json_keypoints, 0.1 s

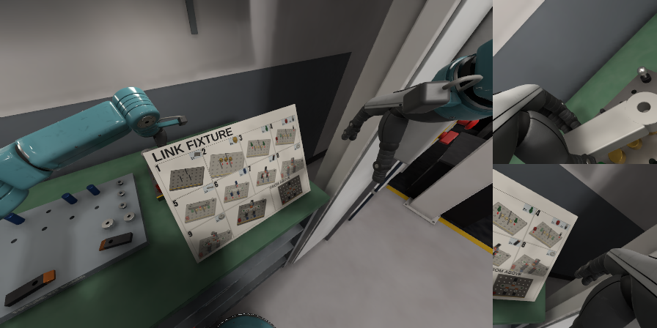R 406 -208 278, 0 0 -100, 100 0 0, 96, tips 15 -12 123, 21 106 124, 4 106 125. L 591 293 120, 0 0 -100, -84 -54 0, 34, tips 15 -22 124, 19 -70 125, 4 -74 125. Base. Camera 162 2 476, 72 2 -69, 3 -100 0
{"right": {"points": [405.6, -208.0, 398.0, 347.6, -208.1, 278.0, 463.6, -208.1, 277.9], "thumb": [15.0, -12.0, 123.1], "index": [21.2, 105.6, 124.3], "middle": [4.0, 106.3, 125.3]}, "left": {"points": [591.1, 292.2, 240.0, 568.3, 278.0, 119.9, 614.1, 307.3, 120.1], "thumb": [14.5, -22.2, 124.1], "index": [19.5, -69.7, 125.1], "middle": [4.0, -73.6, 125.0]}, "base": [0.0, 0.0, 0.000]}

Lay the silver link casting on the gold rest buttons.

{"right": {"points": [405.4, -208.3, 398.0, 347.4, -208.3, 278.0, 463.4, -208.3, 278.0]}, "left": {"points": [601.8, 275.5, 238.8, 587.2, 262.8, 118.7, 616.4, 289.2, 118.8], "thumb": [16.3, -56.1, 112.2], "index": [19.7, -46.7, 117.3], "middle": [4.7, -62.4, 121.7]}, "base": [-0.1, 0.1, 0.000]}
